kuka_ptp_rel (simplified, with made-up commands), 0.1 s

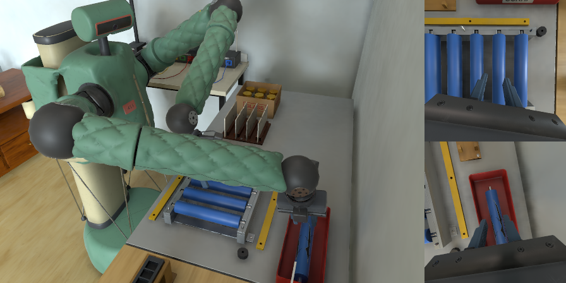R joints -50 132 39 83 -44 61 -78, 896 -434 108, 15 33 -93, 99 -1 16, 35. L joints 125 -9 -108 96 -77 68 87, 606 -357 112, 35 -1 -94, -23 -97 -8, 35. Torso joints 448. Base. Camera 880 -1079 760, -28 78 -55, 95 32 -3

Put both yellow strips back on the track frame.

R: PTP_REL {A1 1.40, A2 1.61, A3 -1.22, A4 2.36, A5 -0.96, A6 0.08, A7 3.23}
R: GRIP(32.8)
L: PTP_REL {A1 -0.83, A2 1.06, A3 1.25, A4 1.43, A5 1.01, A6 1.06, A7 -7.06}
